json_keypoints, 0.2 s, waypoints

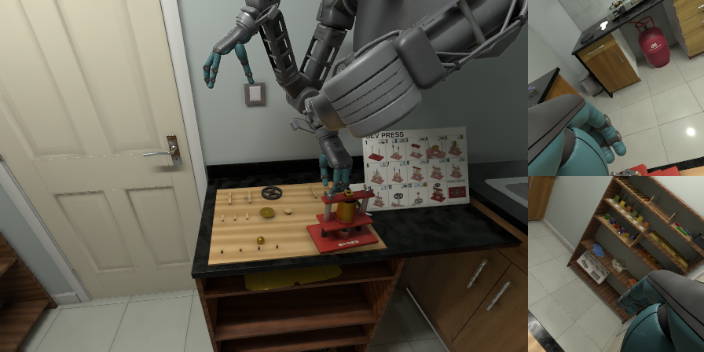R 412 -206 1342, 0 0 -100, 100 0 0, 96, tips 15 -12 123, 21 106 124, 4 106 125, -13 107 122. L 203 25 1080, 1 0 -100, 7 -100 0, 25, tips 15 -26 124, 23 -66 125, 6 -66 124, -10 -42 60. Base. Camera 576 505 1465, -29 -81 -51, -94 35 -2
{"right": {"points": [411.9, -206.0, 1461.8, 353.8, -206.0, 1341.9, 469.8, -206.0, 1341.8], "thumb": [14.9, -12.0, 123.1], "index": [21.1, 105.6, 124.2], "middle": [3.9, 106.3, 125.3], "ring": [-12.5, 106.7, 121.6]}, "left": {"points": [201.9, 24.1, 1199.9, 204.4, 2.2, 1079.8, 201.3, 46.9, 1079.9], "thumb": [14.5, -26.4, 123.7], "index": [23.4, -66.0, 124.8], "middle": [5.7, -66.4, 124.4], "ring": [-9.8, -41.6, 59.8]}, "base": [0.0, 0.0, 0.000]}

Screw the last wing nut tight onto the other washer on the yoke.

{"right": {"points": [411.7, -205.6, 1461.9, 353.5, -205.6, 1342.0, 469.5, -205.6, 1341.9]}, "left": {"points": [201.1, 25.1, 1199.0, 213.8, 5.8, 1079.0, 188.2, 44.5, 1079.1], "thumb": [14.6, -25.6, 123.7], "index": [23.4, -67.1, 125.7], "middle": [5.7, -67.2, 125.5], "ring": [-9.8, -40.5, 65.0]}, "base": [-0.1, 0.0, 0.000]}
